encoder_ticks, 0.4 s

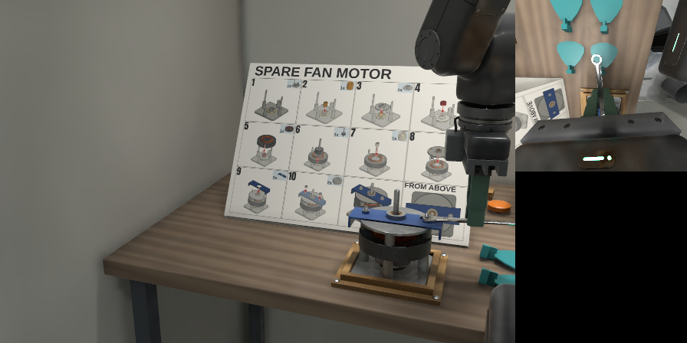R joints -44 29 123 -1 27 127, 316 153 100, 0 0 -100, -99 -13 0, 9. Torso joints 527. Base. Camera -423 157 383, 88 37 -30, 38 -92 -2
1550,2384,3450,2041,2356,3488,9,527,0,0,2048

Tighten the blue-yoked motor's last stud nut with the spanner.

1550,2383,3449,2052,2361,3496,0,527,0,0,2048
